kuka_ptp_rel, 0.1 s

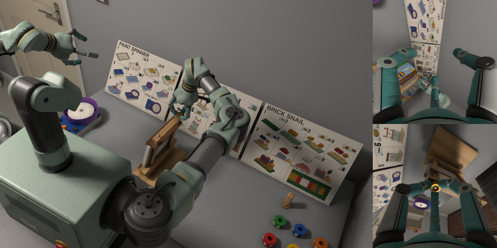R joints 90 12 -89 66 -114 97 34, 598 -3 297, 1 20 -98, -99 16 2, 17, tips 0 -16 145, 15 8 146, -15 8 146. L joints 120 82 -97 129 -129 73 61, 507 360 502, 81 -14 -57, 56 51 66, 82, tips 0 49 147, 42 -24 147, -42 -24 147. Torso joints 500. Camera -224 -400 1129, 65 29 -70, 46 -88 7

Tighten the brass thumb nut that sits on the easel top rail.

R: PTP_REL {A1 -0.29, A2 -0.07, A3 0.58, A4 -0.17, A5 -0.58, A6 0.45, A7 6.71}
R: GRIP(2.5)
R: SET_thumb({thumb_x 0.0, thumb_y -1.2, thumb_z 0.3})
R: SET_middle({middle_x -1.1, middle_y 0.7, middle_z 0.4})
L: GRIP(81.8)
